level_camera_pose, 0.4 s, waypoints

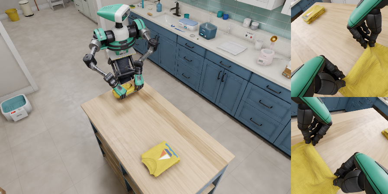R -244 1127 1197, -9 97 24, 87 19 -46, 1, tips 15 37 125, 21 53 126, 4 53 127, -13 47 122, -28 49 110. L -136 1127 1282, -22 96 15, -22 -19 96, 0, tips 16 -41 125, 22 -56 127, 3 -54 128, -13 -47 122, -28 -49 109. Base. Camera 1200, -3 69 72, 100 5 0
R439782549491597524587519454001t500500500i500500500m500500500r500500500l500500500 L466782570478596515478481596000t500500500i500500500m500500500r500500500l500500500 B500500500

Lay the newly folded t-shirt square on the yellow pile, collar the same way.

R429747563507599515589501453000t507551467i496469484m502481489 L456747585482598497478499598000t506454467i495533483m503520489
